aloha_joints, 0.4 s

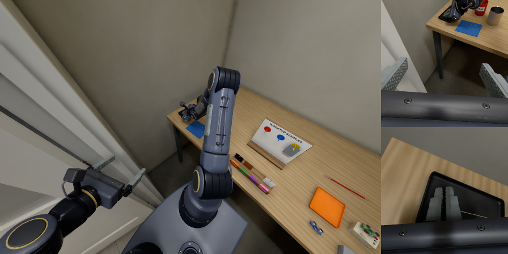R joints 40 36 -3 105 141 22 -28, 519 -508 28, 74 -19 -64, 16 -88 44, 4. L joints -37 -10 -1 140 57 15 91, 293 -29 280, 39 -78 -50, -92 -39 -10, 110. Torso joints 480. Camera 24 -56 688, 43 -46 -78, -72 -69 0
[-0.654, -0.168, -0.012, 2.443, 0.986, 0.261, 1.583, 1.00, 0.707, 0.621, -0.048, 1.824, 2.461, 0.376, -0.490, 0.03, 0.480]

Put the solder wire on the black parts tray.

[-0.654, -0.168, -0.012, 2.443, 0.987, 0.261, 1.583, 1.00, 0.712, 0.580, -0.044, 1.860, 2.448, 0.371, -0.481, 0.15, 0.480]
